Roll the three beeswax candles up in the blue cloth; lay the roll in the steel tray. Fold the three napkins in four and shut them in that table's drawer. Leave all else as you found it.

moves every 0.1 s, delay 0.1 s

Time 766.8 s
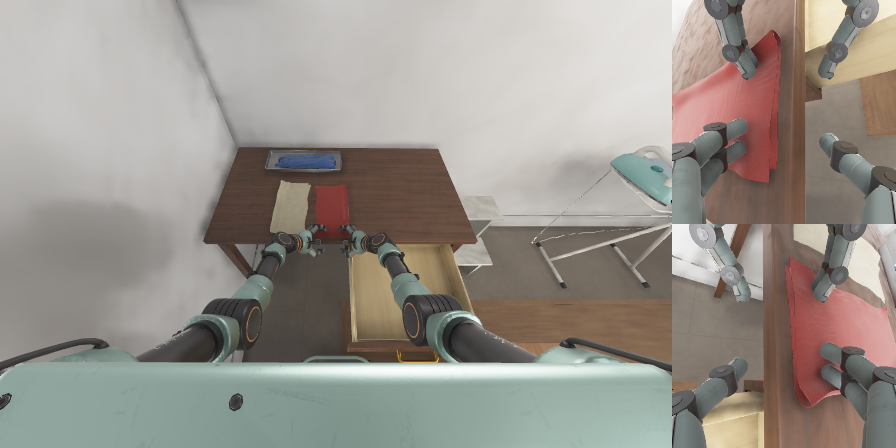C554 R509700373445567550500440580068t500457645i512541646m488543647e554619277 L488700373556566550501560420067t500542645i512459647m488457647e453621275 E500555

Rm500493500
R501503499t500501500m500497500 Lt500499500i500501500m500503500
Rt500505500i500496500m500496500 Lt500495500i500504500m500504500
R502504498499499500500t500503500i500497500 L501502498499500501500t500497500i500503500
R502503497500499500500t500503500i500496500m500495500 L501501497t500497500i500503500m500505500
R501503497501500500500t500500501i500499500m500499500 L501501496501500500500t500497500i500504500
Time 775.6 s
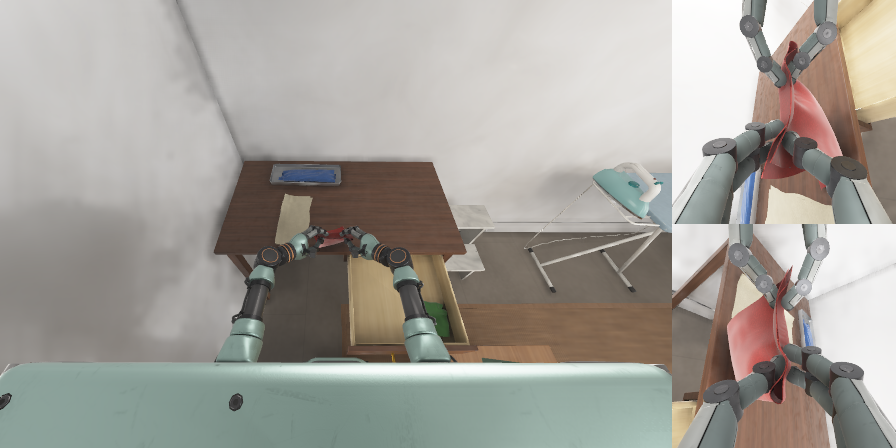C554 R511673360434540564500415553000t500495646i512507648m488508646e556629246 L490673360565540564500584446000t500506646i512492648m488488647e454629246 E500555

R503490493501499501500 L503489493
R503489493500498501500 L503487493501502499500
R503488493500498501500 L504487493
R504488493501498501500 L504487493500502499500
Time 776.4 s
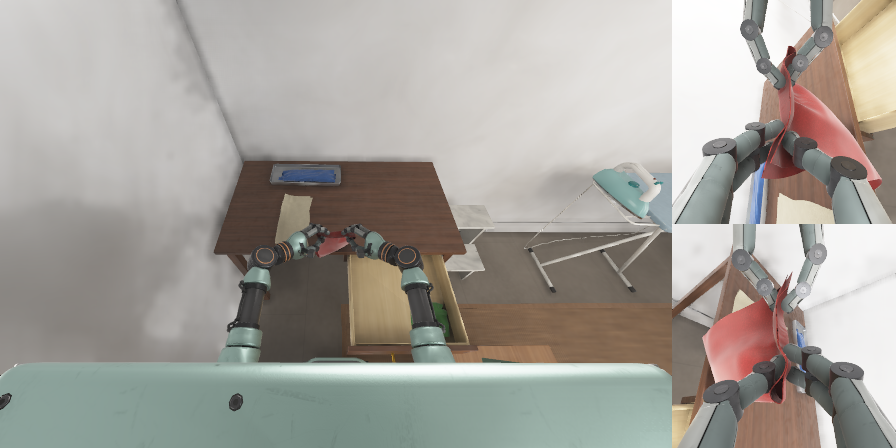C554 R512662355430537561500414552000t500495646i512507648m488508646e558630240 L491662355570538561500585448000t500506646i512492648m488488647e454630240 E500555

R503492491500498501500 L504490492501502499500
R503493492501498501500 L503492492501502499500
R504494492501498501500 L503494491
R504496491 L503495490
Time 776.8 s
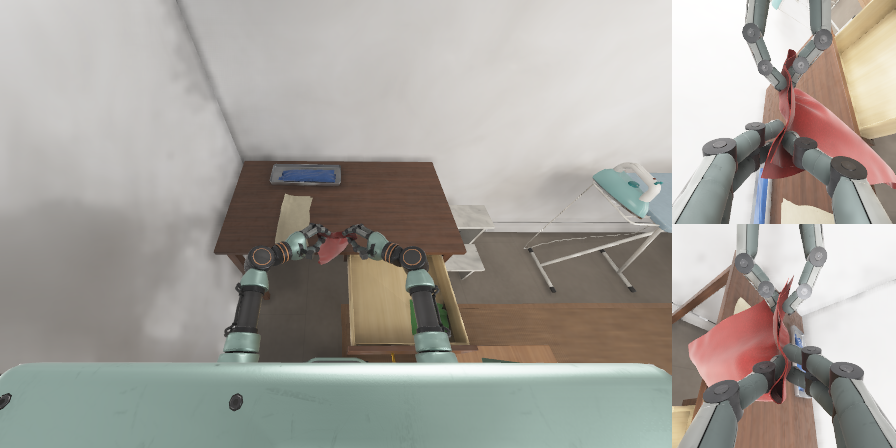C554 R513658351427536559499414551000t500495646i512507648m488508646e560630238 L492658351572536560499586449000t500506646i512492648m488488647e455630237 E500555

R504497489501499501500 L504496489501501499500
R503496489 L504496489
R503497489 L503496489
R503498490500499501500 L504497489500501500500
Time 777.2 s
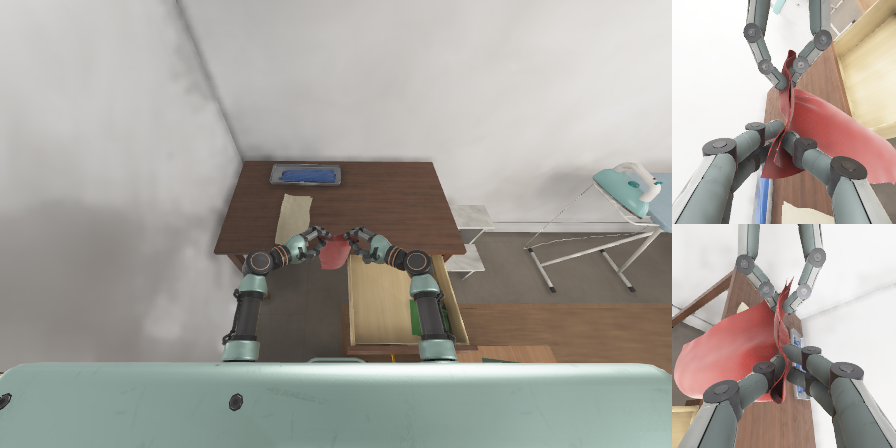C554 R514656347427535558499414551000t500495646i512507648m488508646e560630234 L493656346572535559500586449000t500506646i512492648m488488647e455629233 E500555

R503499491 L504498490
R503499492501499501500 L503498492501501499500
R503499493 L503499493
R502500495501499501500 L502500495501501500500
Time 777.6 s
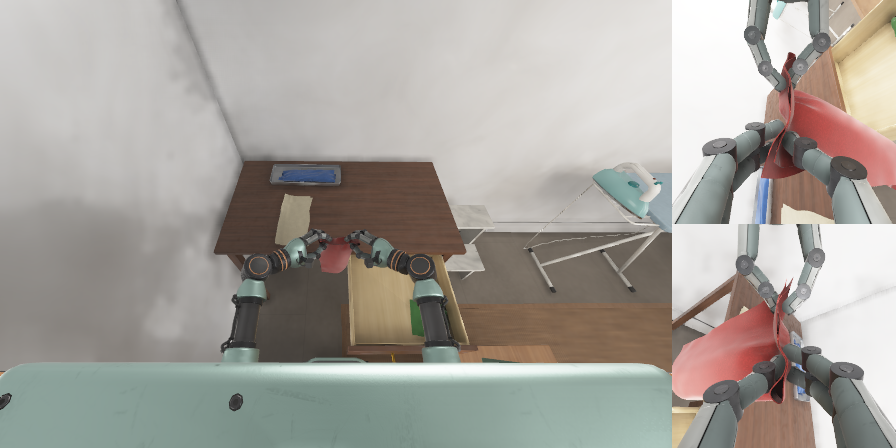C554 R514655344426534558500413550000t500495646i512507648m488508646e562630231 L493655344573534559500587450000t500506646i512492648m488488647e456629230 E500555

R502501497
L502500499
hold
hold
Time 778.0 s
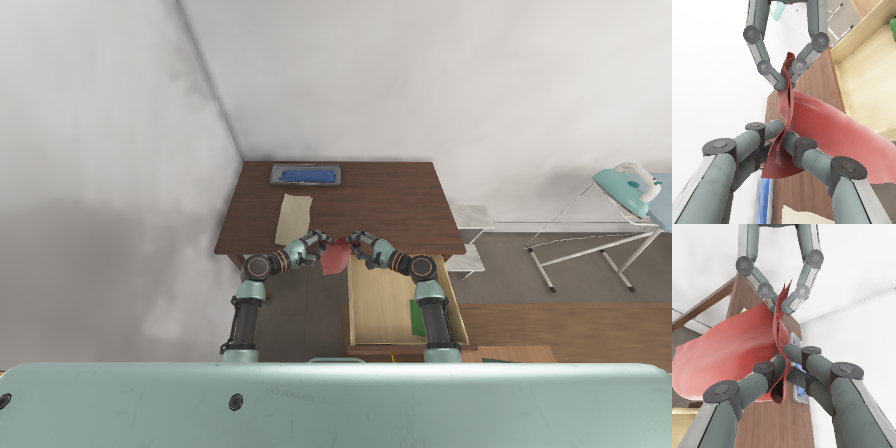C554 R514654343425533557500413550000t500495646i512507648m488508646e562630231 L493655343574534558500587450000t500506646i512492648m488488647e456629230 E500555

hold
hold
hold
L503501499
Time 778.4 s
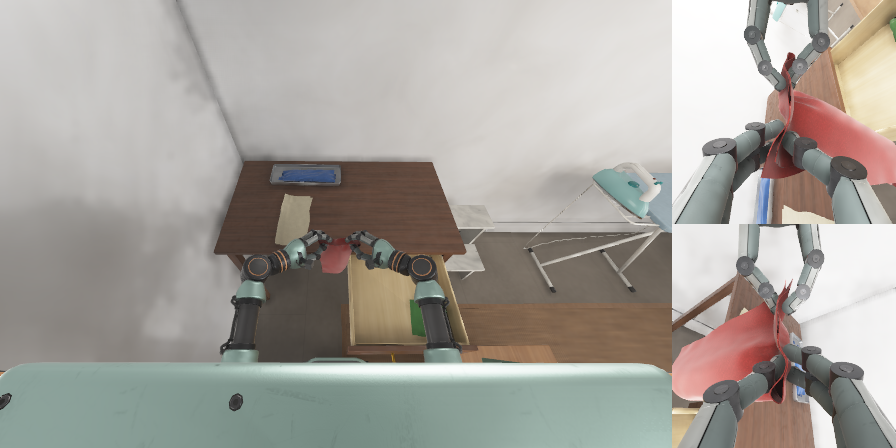C554 R514654344425533557500413550000t500495646i512507648m488508646e562630231 L493654343574534558500587450000t500506646i512492648m488488647e456629230 E500555

hold
hold
hold
hold
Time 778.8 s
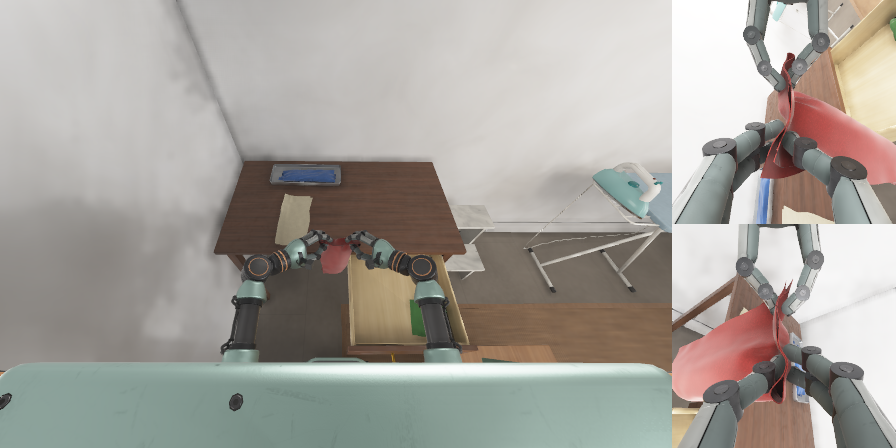C554 R514654343425533557500413550000t500495646i512507648m488508646e562630231 L494655343574534558500587450000t500506646i512492648m488488647e456629230 E500555

hold
hold
hold
B500498500
B500490500
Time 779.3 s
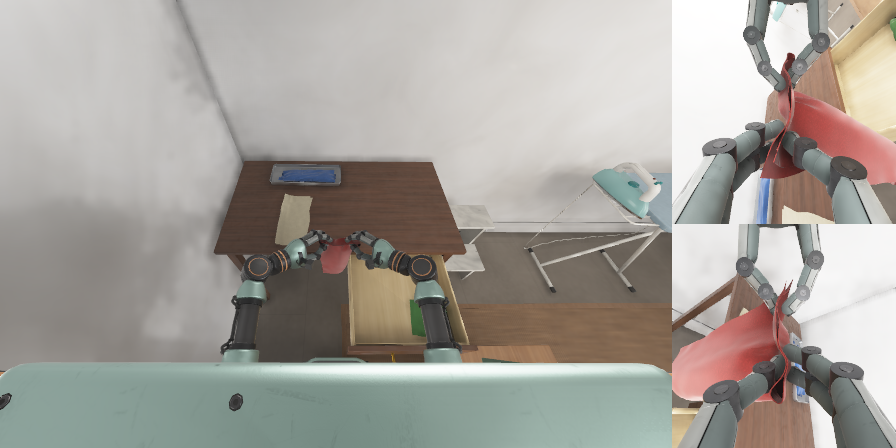C554 R514654344425533557500413550000t500495646i512507648m488508646e562630231 L494655343574534558500587450000t500506646i512492648m488488647e456629230 E500555

B500478500
R505502499500500500500 B500465500
B500453500
B500445500
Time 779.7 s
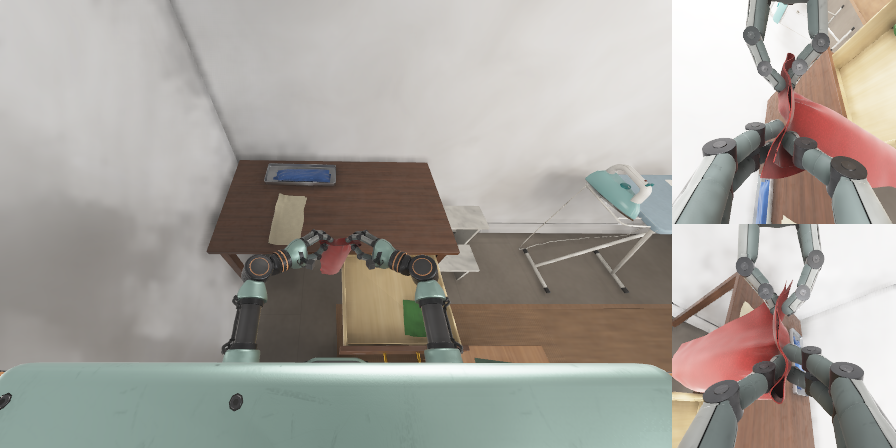C554 R516654344425534557499413550000t500495646i512507648m488508646e565630231 L495654343574533558500587450000t500506646i512492648m488488647e459629230 E500555

B500440500
B500440500
B500439500
R499501499 B500445501
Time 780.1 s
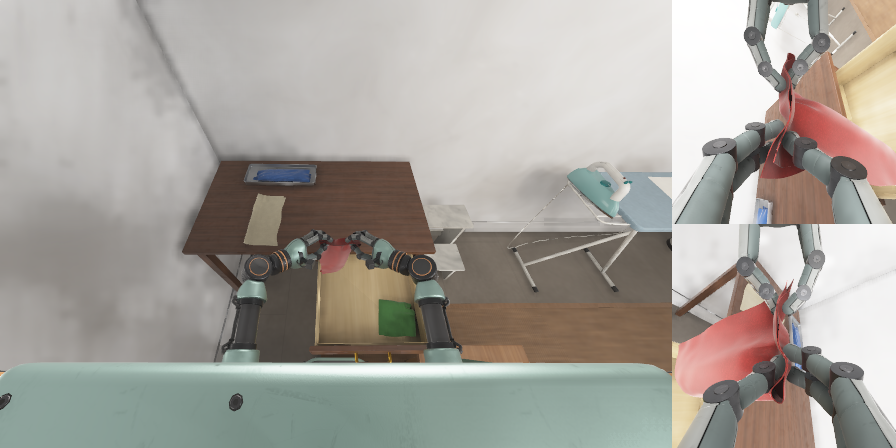C554 R514655344425533557500413550000t500495646i512507648m488508646e561630231 L493654343574534558499587450000t500506646i512492648m488488647e455629230 E500555

B500451501
B500458499
B500465499
B500481500
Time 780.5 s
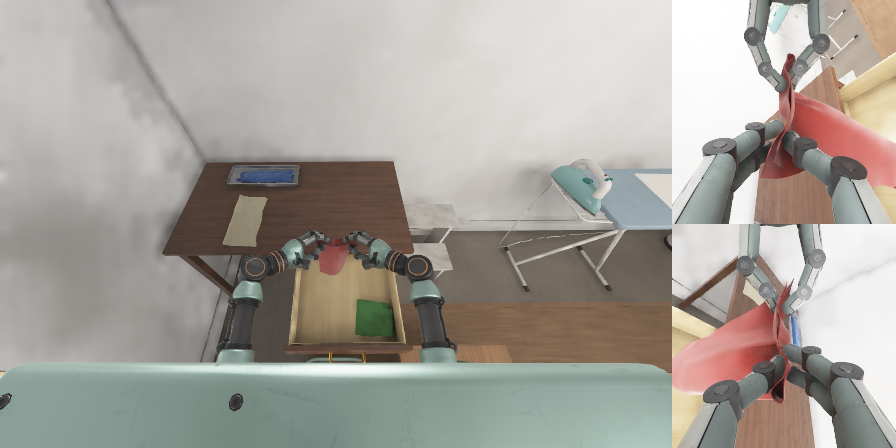C554 R507655344425533557500413550000t500495646i512507648m488508646e547630231 L486655344573535558499587450000t500506646i512492648m488488647e441630230 E500555

hold
hold
hold
hold
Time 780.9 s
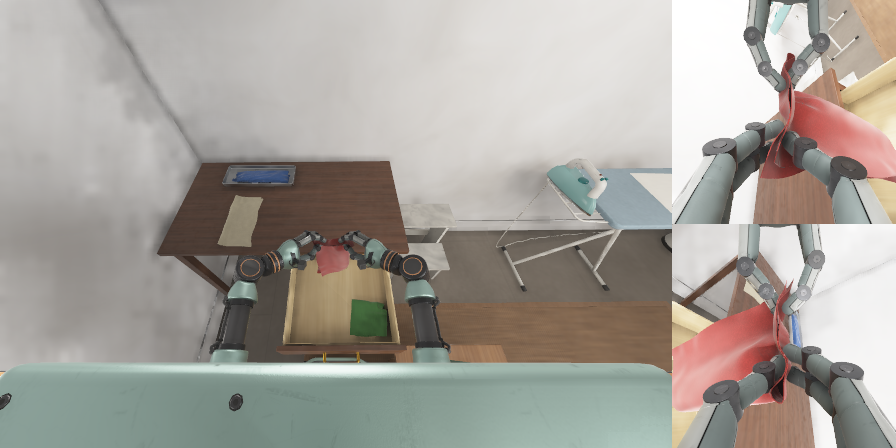C554 R507655344425534557499413550000t500495646i512507648m488508646e550630231 L487655344574534558500587450000t500506646i512492648m488488647e444630230 E500555

hold
hold
hold
hold
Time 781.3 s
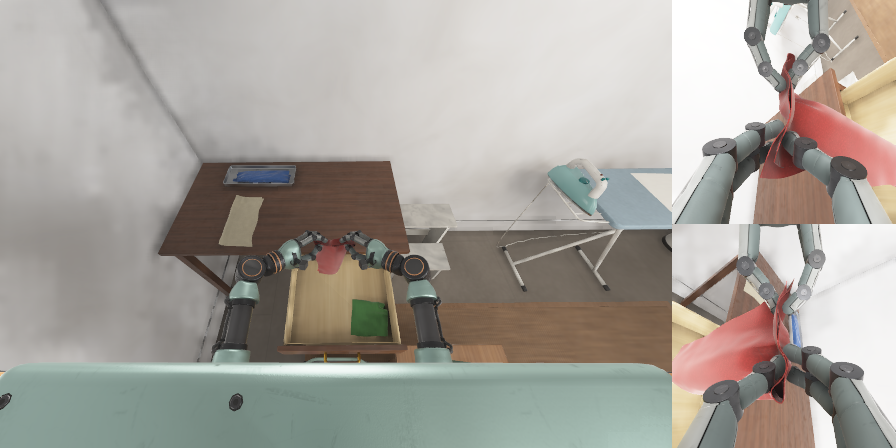C554 R507656344425533557500413550000t500495646i512507648m488508646e548630231 L486655344574534558499587450000t500506646i512492648m488488647e442630230 E500555

hold
hold
hold
hold
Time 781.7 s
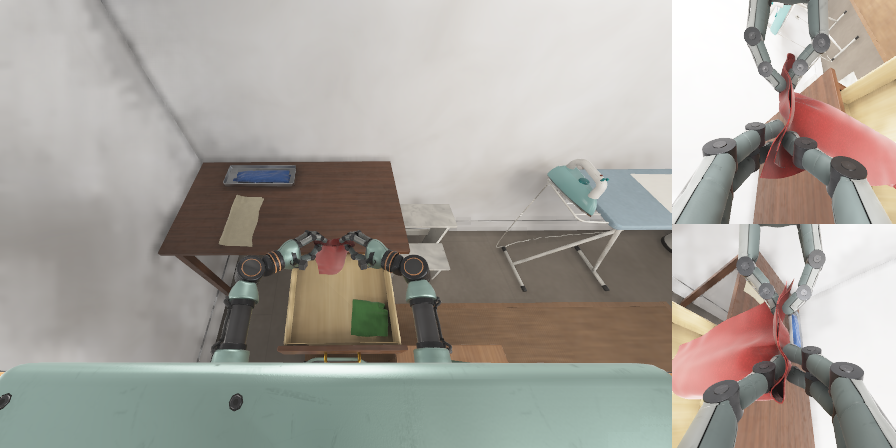C554 R507655344425533557500413550000t500495646i512507648m488508646e549630231 L486655344574534558499587450000t500506646i512492648m488488647e443630230 E500555

hold
hold
hold
hold
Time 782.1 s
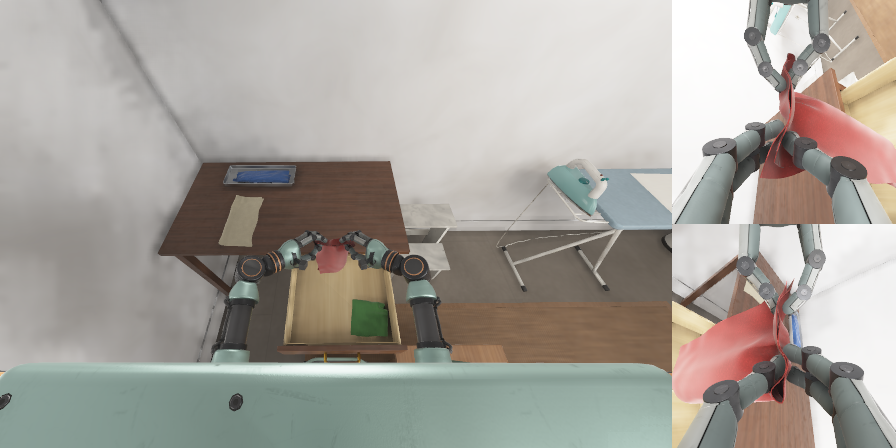C554 R507655344425533557500413550000t500495646i512507648m488508646e549630231 L486655344574534558499587450000t500506646i512492648m488488647e443630230 E500555

hold
hold
hold
hold
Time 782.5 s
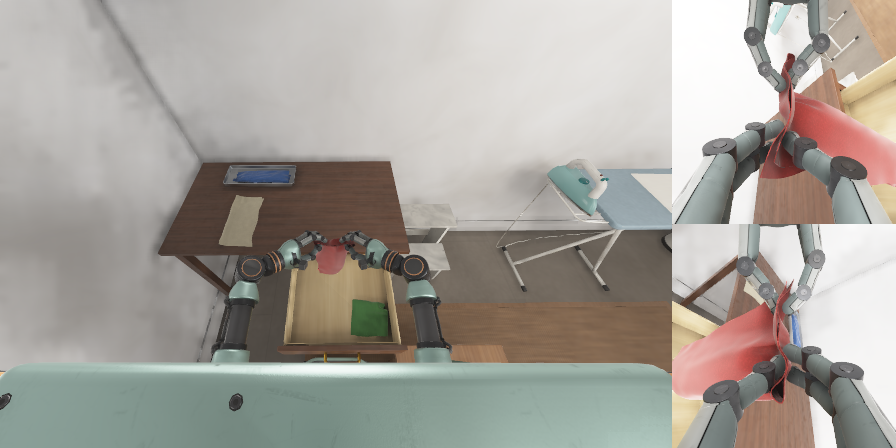C554 R507655344425533557500413550000t500495646i512507648m488508646e549630231 L486655344574534558499587450000t500506646i512492648m488488647e443630230 E500555

hold
hold
hold
hold
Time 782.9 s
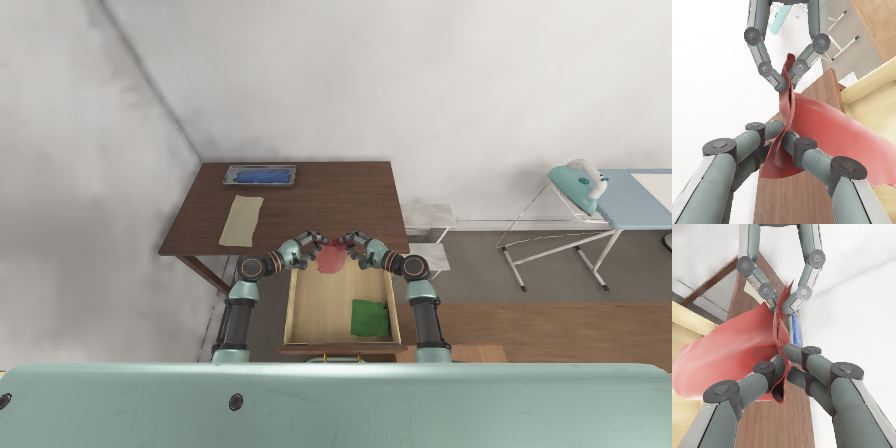C554 R507655344425533557500413550000t500495646i512507648m488508646e549630231 L486655344574534558499587450000t500506646i512492648m488488647e443630230 E500555

hold
hold
hold
hold
R499501495 L499501495
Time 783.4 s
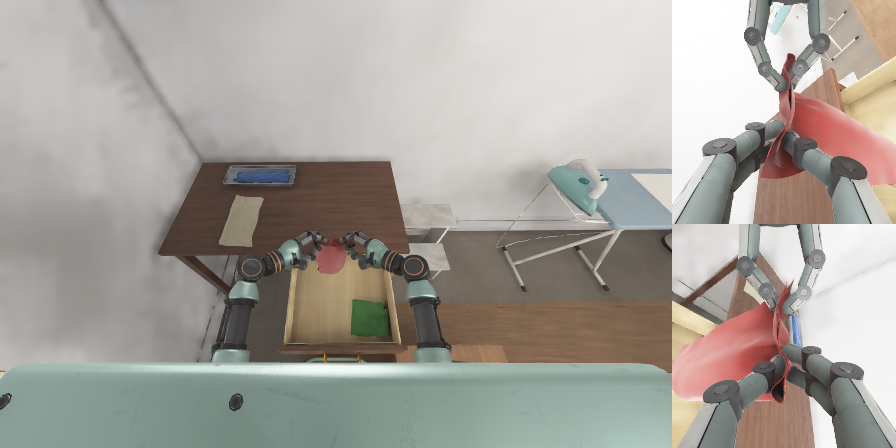C554 R507655344425533557500413550000t500495646i512507648m488508646e549630231 L486655343574534558499587450000t500506646i512492648m488488647e443630230 E500555

R499501490 L499501490
R499500487 L499501487500499500500
R499500486 L499500486
R499501484 L499500485
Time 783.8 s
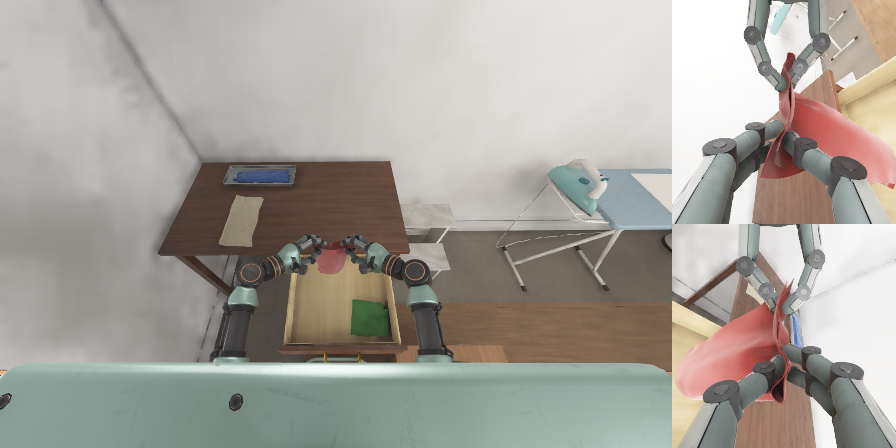C554 R507655338425533557500413550000t500495646i512507648m488508646e548630227 L486655338573534559500587450000t500506646i512492648m488488647e443630225 E500555

R499501484 L499501484
R499500484500499500500 L499502483500499500500
R499501483 L499501483
R499501482 L499501483
